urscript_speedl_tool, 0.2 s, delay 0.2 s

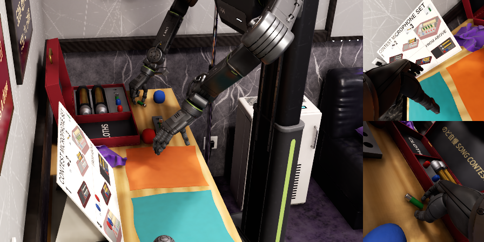R -152 897 1850, 0 100 0, -79 0 -61, 17, tips 12 19 104, 13 60 105, 5 37 62, -8 33 55, -18 33 50. L -6 734 1221, 0 100 0, 92 0 39, 81, tips 13 10 103, 18 -89 104, 3 -90 105, -11 -90 102, -24 -88 86. Base. Camera 911, 1 47 88, 100 -3 0

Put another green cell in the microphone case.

speedl(in_tool([0.017, 0.004, -0.019, -0.05, -0.34, -0.04]), a=5) # right
rq_move(202) # right
set_thumb([0.000, 0.000, 0.000]) # right
set_index([0.000, 0.000, 0.000]) # right
set_middle([0.000, 0.000, 0.000]) # right
set_ring([0.000, 0.000, 0.000]) # right
set_little([0.000, 0.000, 0.000]) # right
speedl(in_tool([0.000, 0.000, 0.000, 0.00, 0.00, 0.00]), a=5) # left
rq_move(0) # left
set_thumb([0.000, 0.000, 0.000]) # left
set_index([0.000, 0.000, 0.000]) # left
set_middle([0.000, 0.000, 0.000]) # left
set_ring([0.000, 0.000, 0.000]) # left
set_little([0.000, 0.000, 0.000]) # left
set_base([0.000, 0.000, 0.00])
